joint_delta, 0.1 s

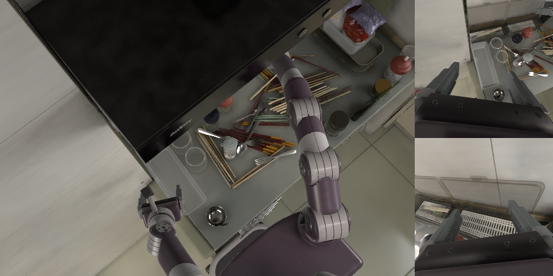R joints 29 63 21 39 73 49 80, 702 -363 166, 72 42 -55, 43 -89 -11, 94. L joints 0 -13 12 131 50 22 112, 414 122 356, 57 -29 -77, -45 -89 0, 94. Torso joints 734. Base. Camera 131 113 1579, 26 -16 -95, -63 -77 -4

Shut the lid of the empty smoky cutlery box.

R501503498498499501501500 L495501498501495497507500 B500494500
